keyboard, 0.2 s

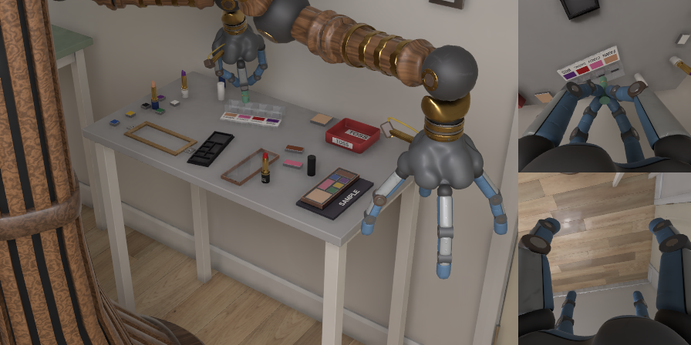R 279 781 1050, 3 100 1, 100 -3 -5, 195, tips 0 -110 179, 109 0 179, 0 109 179, -109 0 179. L -57 909 1881, 8 95 30, -99 11 -8, 13, tips 0 16 177, 16 0 177, 0 -17 177, -16 0 177. Camera 1017, -1 54 84, 100 2 0

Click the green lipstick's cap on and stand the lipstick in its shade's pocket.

L> d3 f3 w1 x13 ring 0 0 1
